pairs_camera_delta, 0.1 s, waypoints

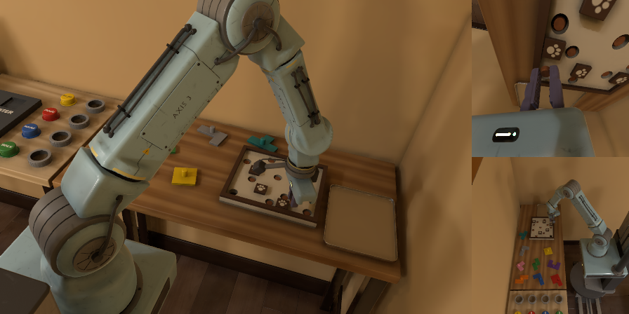R 138 96 932, -8 75 65, -15 -66 74, 15. Base. Camera 726, 7 -76 -65

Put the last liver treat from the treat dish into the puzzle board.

position x=-100 y=-27 z=+25 rotation rx=+1.0 ry=-9.9 rz=-8.6 grip=-4
